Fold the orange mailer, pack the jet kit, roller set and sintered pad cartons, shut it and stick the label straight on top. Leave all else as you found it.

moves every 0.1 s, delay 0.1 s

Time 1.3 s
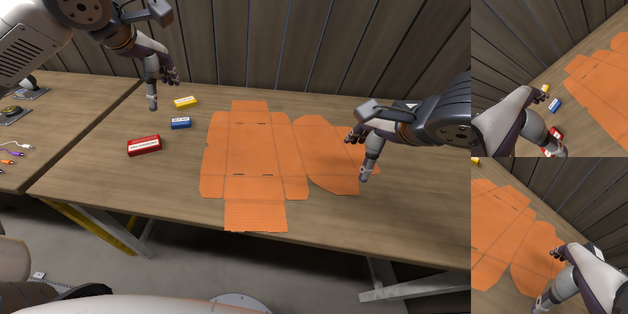C548 R572574324500600500517500598096t515488623i521606624m504606625r487607622l472604602e635556261 L460551354500600500483500402096t515512623i521394624m504394625r487393622l472396602e385539305

hold
R500498500 L500498500
R500493500e500493500 L500493500e500493500
R500487500e500486500 L500487500e500486500
R500481500e500481500 L500481500e500481500
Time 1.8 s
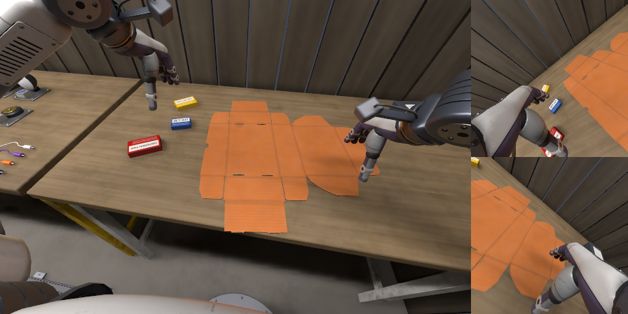C548 R572574324500600500517500598096t515488623i521606624m504606625r487607622l472604602e635556261 L460550354500600500483500402096t515512623i521394624m504394625r487393622l472396602e385539305

R500477500e500479501 L500477499e501479501
R500474500e499477502 L500474500e502477501
R500478500e500480501 L500478500e501480501
R500481500e500481500 L500481500e500481500
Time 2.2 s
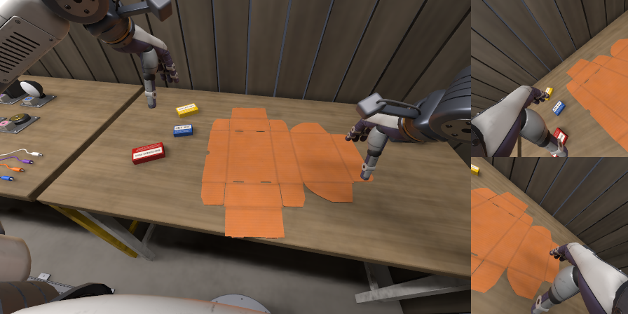C548 R572572324500600500517500598096t515488623i521606624m504606625r487607622l472604602e635556262 L460549354500600500483500402096t515512623i521394624m504394625r487393622l472396602e385539305

R500481500e500480500 L500481500e500480500
R500482500e500481500 L500481500e500481500
R500482500e500482500 L500482500e500482500
R500482500e500482500 L500483500e500482500
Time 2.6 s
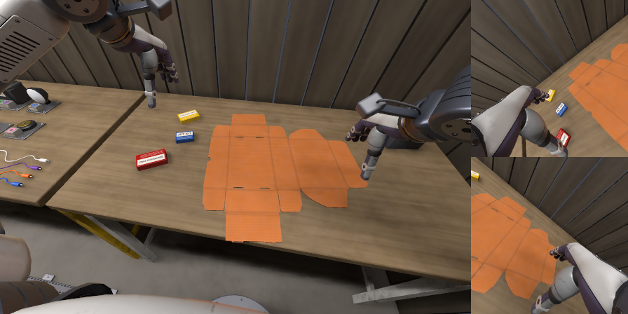C548 R572572324500600500517500598096t515488623i521606624m504606625r487607622l472604602e635555262 L460549354500600500483500402096t515512623i521394624m504394625r487393622l472396602e385538305

R500482500e500482500 L500482500e500482500
R500482500e500482500 L500482500e500482500
R500482500e500482500 L500482500e500482500
R500483500e500482499 L500482500e500482500
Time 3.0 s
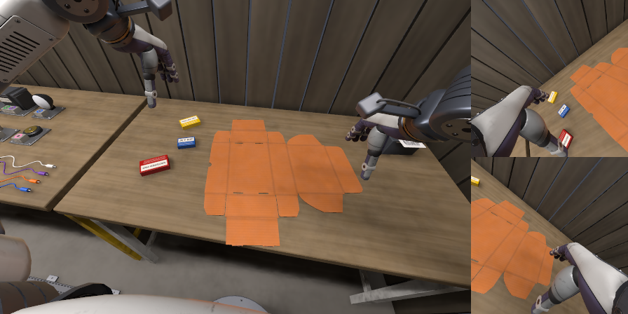C548 R572572324500600500517500598096t515488623i521606624m504606625r487607622l472604602e635555262 L460549354500600500483500402096t515512623i521394624m504394625r487393622l472396602e385538305

R500480500e500480500 L500480500e500480500
R500480500e500480500 L500481500e500480500
R500482500e500481499 L500482500e499480499
R500487500e501483497 L500487500e498482498
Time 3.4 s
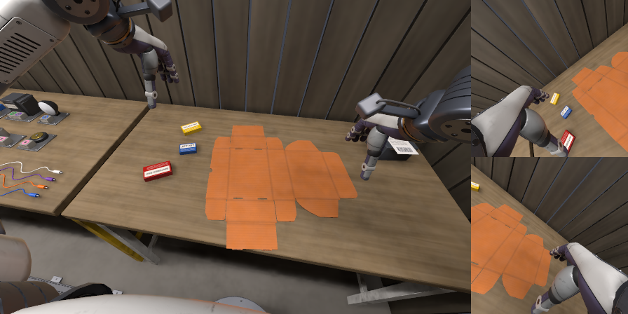C548 R572573324500600500517500598096t515488623i521606624m504606625r487607622l472604602e635556262 L460550354500600500483500402096t515512623i521394624m504394625r487393622l472396602e385539305

R500493500e501490498 L500493500
L500498500
hold
hold
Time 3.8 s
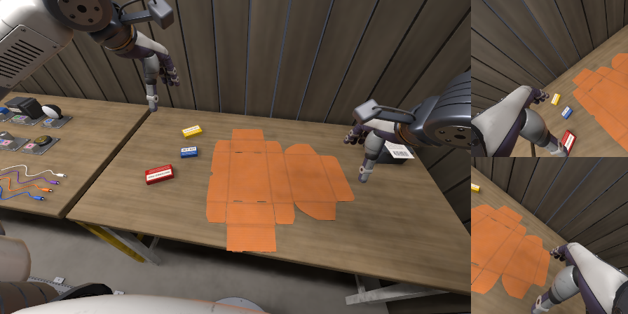C548 R572575324500600500517500598096t515488623i521606624m504606625r487607622l472604602e635556261 L460551354500600500483500402096t515512623i521394624m504394625r487393622l472396602e385539305

hold
hold
B500495501
B500483505
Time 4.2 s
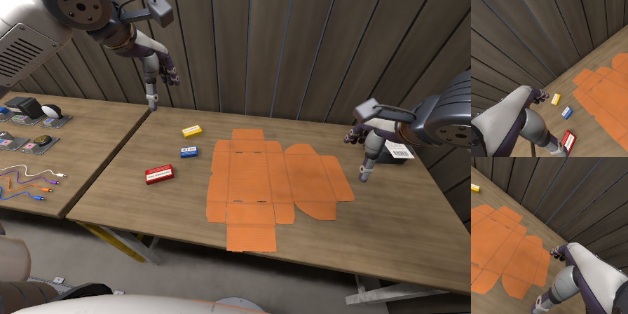C548 R572574324500600500517500598096t515488623i521606624m504606625r487607622l472604602e635556261 L460551354500600500483500402096t515512623i521394624m504394625r487393622l472396602e385539305

B500469510
B500461512
B499463511
B499476507
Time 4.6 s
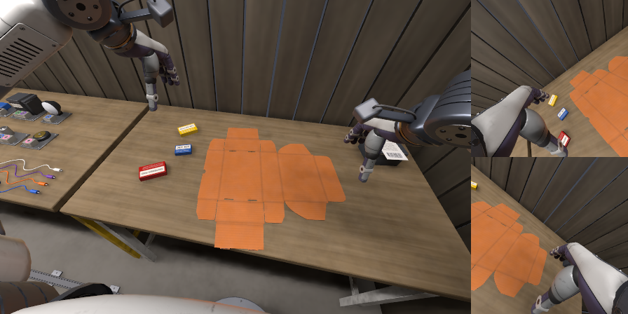C548 R571575324500600500517500598096t515488623i521606624m504606625r487607622l472604602e634556262 L460550354500600500483500402096t515512623i521394624m504394625r487393622l472396602e384539305

hold
hold
hold
hold
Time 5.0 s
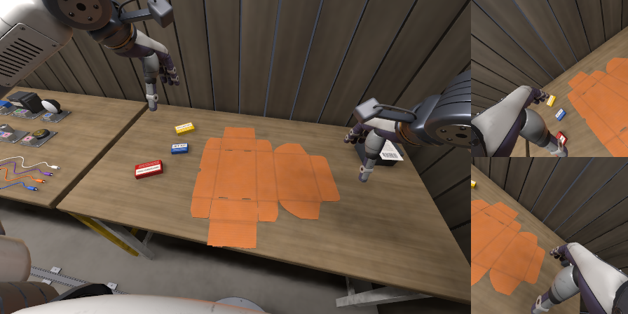C548 R572574324500600500517500599096t515488623i521606624m504606625r487607622l472604602e637556261 L460551354500600500483500401096t515512623i521394624m504394625r487393622l472396602e386539305

hold
hold
hold
hold
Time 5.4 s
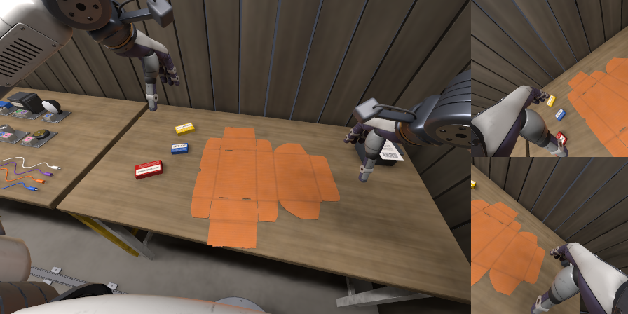C548 R571574324500600500517500598096t515488623i521606624m504606625r487607622l472604602e635556261 L460551354500600500483500402096t515512623i521394624m504394625r487393622l472396602e384539305

hold
hold
hold
R498501500499499501500
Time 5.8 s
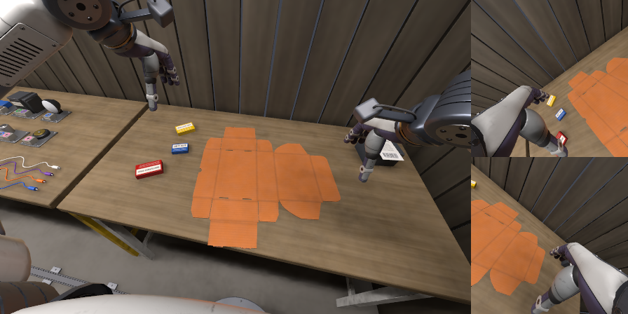C548 R571574324500600500517500598096t515488623i521606624m504606625r487607622l472604602e635556261 L460551354500600500483500402096t515512623i521394624m504394625r487393622l472396602e385539305

R493503500499498503500
R489506499498497506500
R485508498496496509500
R481510497495496511500
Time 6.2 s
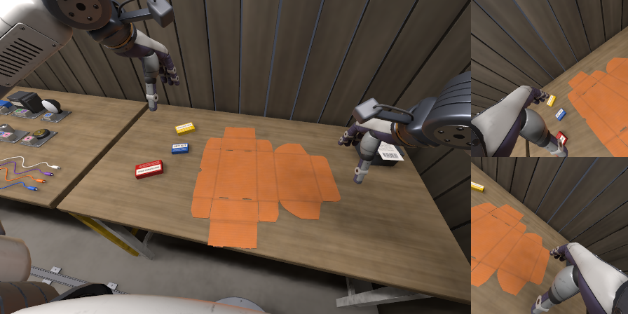C548 R568576323494600497514504599096t515488623i521606624m504606625r487607622l472604602e635557261 L460551354500600500483500402096t515512623i521394624m504394625r487393622l472396602e385539305

R477511497494495514500e500505499
R472510495493494517500e500505498
R468508494492494520500e500508498
R465506493490495523500e499510499
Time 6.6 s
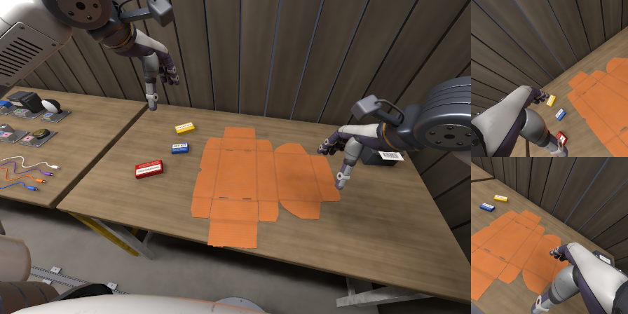C548 R554581321469594485502517599096t515488623i521606624m504606625r487607622l472604602e635561261 L460551354500600500483500402096t515512623i521394624m504394625r487393622l472396602e385539305

R463503492489496527500e499513497
R462498492489497530500e499513496
R463492493487499532500e499514496
R466486497486502534500e498515496
